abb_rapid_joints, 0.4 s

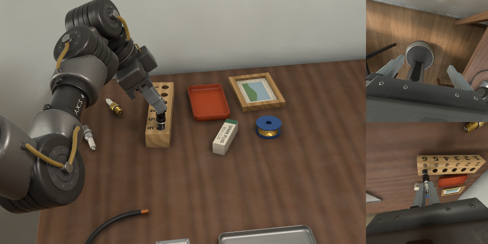R joints 15 31 12 90 -3 -98 65, 494 -627 89, 8 -49 -87, 98 17 0, 10. L joints 125 -9 -112 111 -52 23 -149, 385 -40 295, 0 0 -100, 0 -100 0, 110. Torso joints 805. Camera -471 -640 725, 82 -3 -58, -5 -100 -2
T_ROB_R: MoveAbsJ [15.2,30.9,11.5,90.0,-3.4,-98.4,65.5], vmax, fine, tool0;
T_ROB_R: g_MoveTo 9.6;
T_ROB_L: MoveAbsJ [125.3,-8.5,-112.2,111.2,-51.8,23.2,-149.3], vmax, fine, tool0;
T_ROB_L: g_MoveTo 110.0;
Set_torso [805.0];

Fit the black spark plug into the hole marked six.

T_ROB_R: MoveAbsJ [14.7,30.8,11.0,89.0,-3.1,-97.0,66.0], vmax, fine, tool0;
T_ROB_R: g_MoveTo 0.2;
T_ROB_L: MoveAbsJ [125.3,-8.5,-112.2,111.3,-51.8,23.1,-149.2], vmax, fine, tool0;
